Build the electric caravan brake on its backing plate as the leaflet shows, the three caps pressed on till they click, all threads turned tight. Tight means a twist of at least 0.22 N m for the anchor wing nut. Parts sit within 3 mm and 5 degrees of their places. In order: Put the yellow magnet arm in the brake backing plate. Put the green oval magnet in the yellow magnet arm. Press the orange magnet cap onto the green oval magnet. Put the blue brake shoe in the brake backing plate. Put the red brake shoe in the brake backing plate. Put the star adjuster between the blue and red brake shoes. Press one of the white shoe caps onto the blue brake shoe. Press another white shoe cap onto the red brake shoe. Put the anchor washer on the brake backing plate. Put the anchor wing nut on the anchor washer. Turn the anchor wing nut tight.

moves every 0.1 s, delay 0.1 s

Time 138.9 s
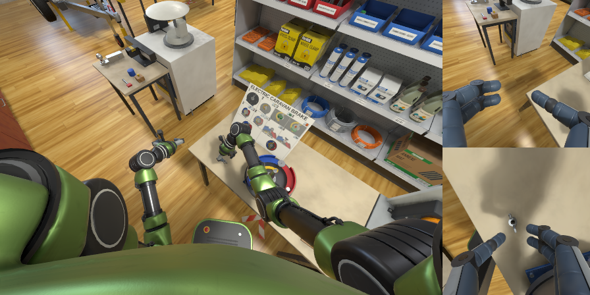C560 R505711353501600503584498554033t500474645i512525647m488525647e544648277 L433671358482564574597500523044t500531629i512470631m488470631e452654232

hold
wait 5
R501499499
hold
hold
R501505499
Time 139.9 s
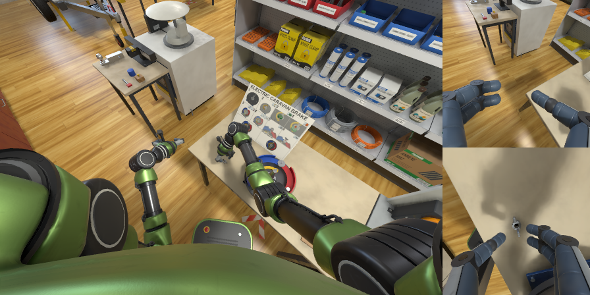C560 R503713354500600500582499557033t500474645i512525647m488525647e542646281 L433671358483564575597500523044t500531629i512470631m488470631e451654232

R500512499t500504500i500496500m500496500
R500520500499499501500t500503499i500497499m500497499
R499525500t500509498i500492498m500492498
R499524500t500502499i500497499m500498499
R499519499t500507499i500494499m500494499
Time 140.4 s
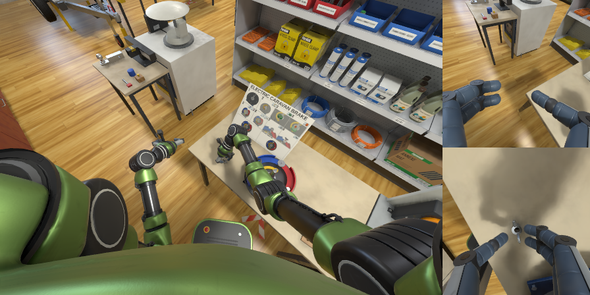C560 R503719354500600499582501557022t500480644i512519646m488520646e541645283 L433671358482564575597500523044t500531629i512470631m488470631e451654232

R500512499t500502501i500497501m500498501
R500506499m500498501
Rt500501501i500497501m500498501
Rt500503501i500496500m500496500
Ri500495500m500496500
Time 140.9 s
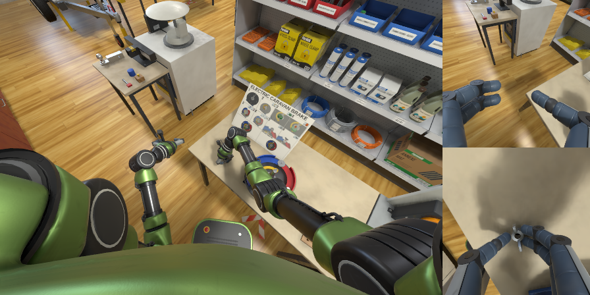C560 R502723354500600499582501557015t500483645i512515647m488516646e541644285 L433671358482564575597500523044t500531629i512470631m488470631e451654232

Rt500504500i500495500m500496500
Rt500499500i500501500m500499500
Rt500508497i500494497m500495498
Rt500516493i500488495m500489496
Rt500521489i500483492m500485493
Rt500519490i500484493
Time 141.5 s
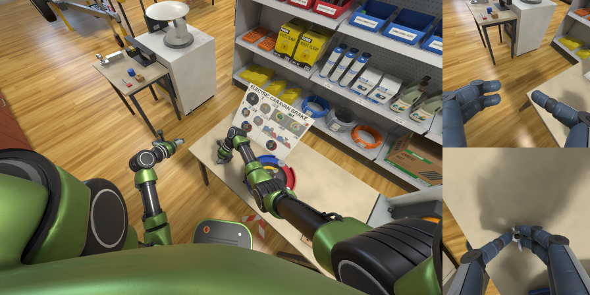C560 R502724354500600499582501557010t500486645i512513646m488513646e541644285 L433671358482564575597500523044t500531629i512470631m488470631e451654232

Rt500518491i500483493m500484493
Rt500517492m500483493
hold
R501498499
R501493499
R501484499500501500500
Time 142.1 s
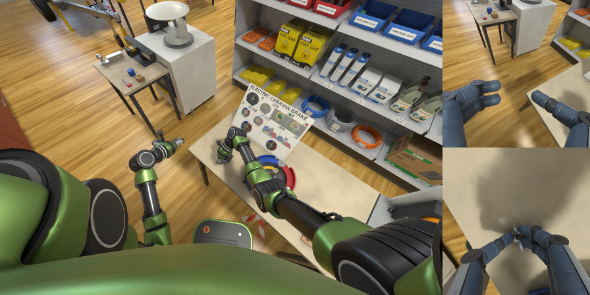C560 R502723354500600499582501557008t500488644i512513646m488513646e541644285 L433671358482564575597500523044t500531629i512470631m488470631e451654232

R504469499500505500500
R510455498500511500500
R525445495500517500500
R541442492500522500500
R557447490500525500500
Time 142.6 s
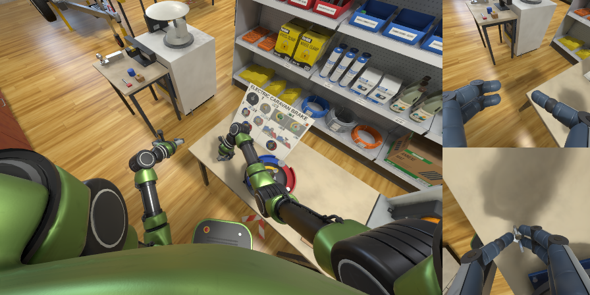C560 R505712354499600500587501550008t500488644i512513646m488513646e543647280 L433671358483564575597500523044t500531629i512470631m488470631e452654232

R567453488500526500500
R574462488500527499500
R578469487500527499500
R581475487500527499500
R582480486499527499500t500516493m500483492
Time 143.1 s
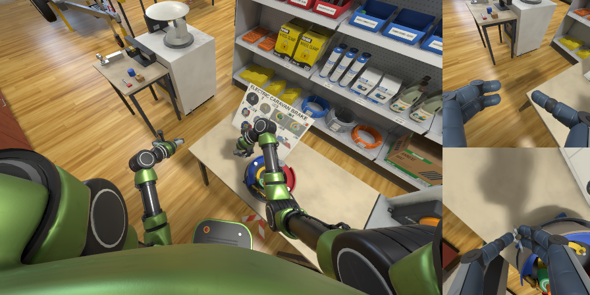C560 R530694351499600501598501518008t500488644i512513646m488513646e552652268 L433671358483564575597500523044t500531629i512470631m488470631e451654232

R583484486500527500500
R583489486500527499500
R581494487500526499500
R575498488499524499500
R563504490500521499500
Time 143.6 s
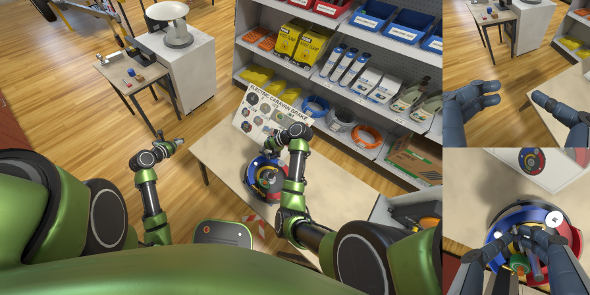C560 R561688346499600501598501482008t500487644i512512646m488513646e559654261 L433671358483564575597500523044t500531629i512470631m488470631e451654232

R549509492500517499500
R531514494500511499500
R516514497
R506511498
hold
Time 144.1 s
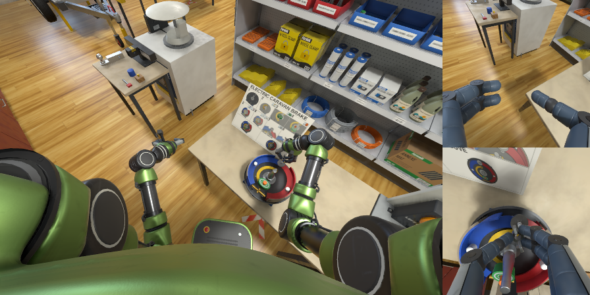C560 R580691343500600500592500461008t500487644i512512646m488513646e562654259 L433671358482564575597500523044t500531629i512470631m488470631e451654232

hold
R500500499
hold
hold
R500504499499500498500
R500508499499500496500
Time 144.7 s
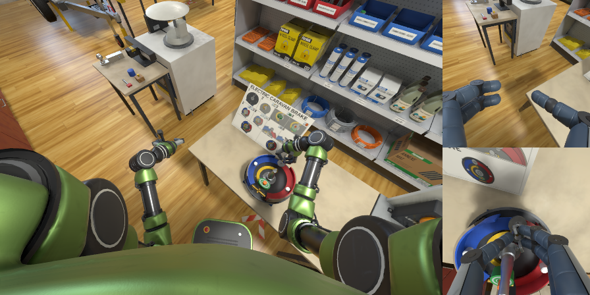C560 R580693343500600500592500461008t500487644i512512646m488513646e562654259 L433671358482564575597500523044t500531629i512470631m488470631e451654232

R500511500498500495500
R500512500498500495500
R500510500
R500509499
R500509499
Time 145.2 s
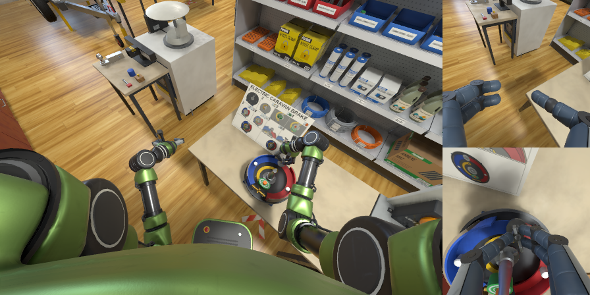C560 R581697343506600498592494461008t500487644i512512646m488513646e562654258 L433671358482564575597500523044t500531629i512470631m488470631e451654232

R500509499
R500509499
R500508499
R500506499
hold
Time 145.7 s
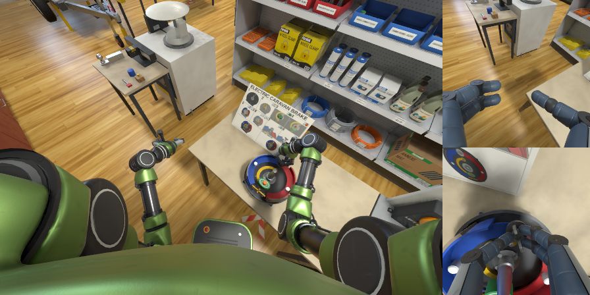C560 R581701343506600498592494461008t500487644i512512646m488513646e562655258 L433671358482564575597500523044t500531629i512470631m488470631e451654232

hold
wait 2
Lt500504502i500497502m500497502
Lt500521509i500481509m500480509
Lt500545509i500454509m500453509
Lt500559499i500438498m500438498
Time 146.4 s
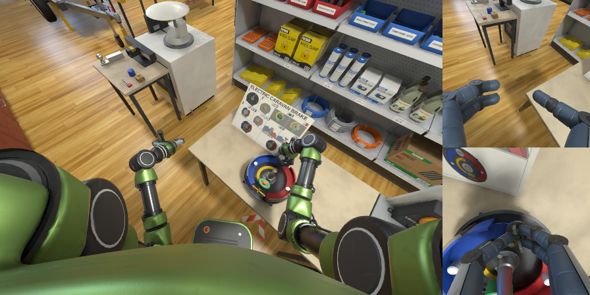C560 R581701344506600498592494461008t500487644i512512646m488513646e562655258 L433671359482564575597500523055t500537633i512465635m488465634e451654233

Lt500548490i500448488m500448488
Lt500527489
Lt500513492
hold
hold
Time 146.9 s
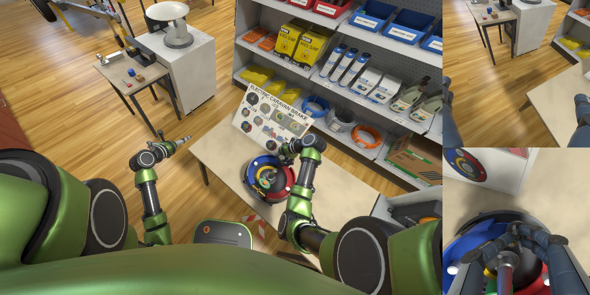C560 R581701344506600498592494461008t500487644i512512646m488513646e562655258 L433671359482564575597500523126t500600629i512399630m488399629e451654233

R500499499t500516493i500483492m500483492 Lt500501499
hold
hold
hold
hold
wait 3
